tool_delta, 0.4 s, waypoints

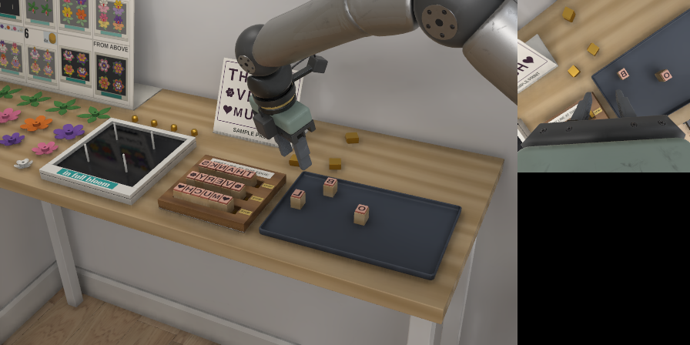R 37 627 1014, 23 96 19, 57 2 -82, 44. Base. Camera 705, -2 55 84, 100 4 0

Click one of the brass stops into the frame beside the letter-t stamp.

R543497512522523460500 B500500500
